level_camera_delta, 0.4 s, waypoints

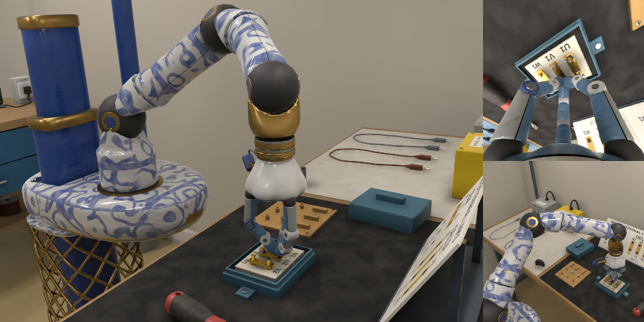R 39 352 649, 0 100 -1, 100 0 -8, 0, tips 0 -6 145, 7 4 145, -6 4 145. Base. Camera 402, -2 31 95, 100 5 0

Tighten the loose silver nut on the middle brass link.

R500505501500602499500t500505497i492495495m509494495 B500500499
